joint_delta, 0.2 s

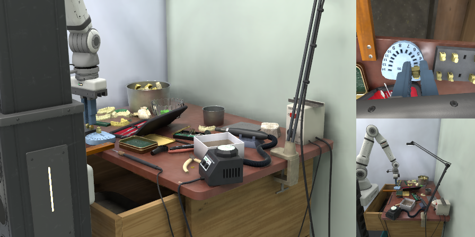R joints 61 16 138 0 26 16, 228 -298 64, 0 0 -100, 97 24 0, 12. Torso joints 421. Base. Camera -1098 339 469, 78 -56 -27, -58 -81 -2

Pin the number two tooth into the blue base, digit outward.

R502515494500491497488 B500500500
